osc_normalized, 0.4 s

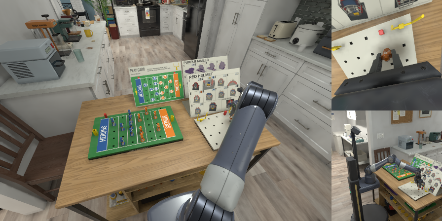R 524 -459 94, 18 1 -98, 7 -100 0, 29. Base. Head -14 44. Camera 21 131 726, 70 -18 -69, -25 -97 0

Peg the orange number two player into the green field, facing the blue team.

[0.057, 0.334, 0.359, 0.010, 0.039, -0.270, 1.00, 0.000, 0.000, 0.000, 0.000, 0.000]
